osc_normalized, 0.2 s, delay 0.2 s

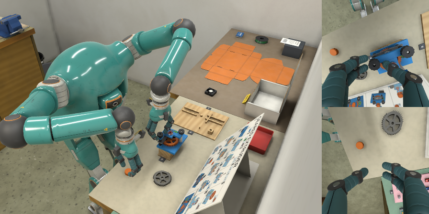R 461 -242 979, -1 0 -100, 100 -6 -1, 29, tips 0 -24 145, 12 22 146, -12 23 146. L 444 -30 972, 0 1 -100, 32 95 1, 30, tips 0 24 146, 12 -23 147, -12 -23 147. Base. Camera 937 -683 1783, -46 62 -64, 80 61 1

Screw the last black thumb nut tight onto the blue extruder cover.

[0.000, 0.000, 0.000, 0.000, 0.000, 0.000, 0.53, 0.000, 0.000, 0.000, 0.000, 0.000, 0.000, 0.000, 0.000, 0.000, 0.000, -0.001, -0.003, 0.005, -0.001, -0.048, 0.72, 0.000, 0.029, 0.001, 0.000, -0.031, 0.001, 0.000, -0.044, 0.001, 0.000, 0.000, 0.000]
